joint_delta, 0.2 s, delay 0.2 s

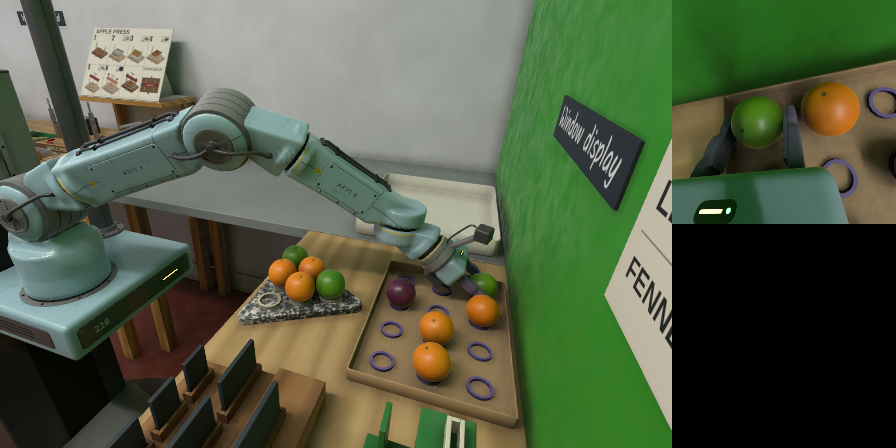R joints -7 62 18 66 -108 30 -92, 848 168 33, 82 -6 -58, -3 -100 5, 52. Torso joints 474. Base. Camera 773 -408 426, -29 85 -45, 94 33 2

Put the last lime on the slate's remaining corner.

R503487504504525499472499 B500500500
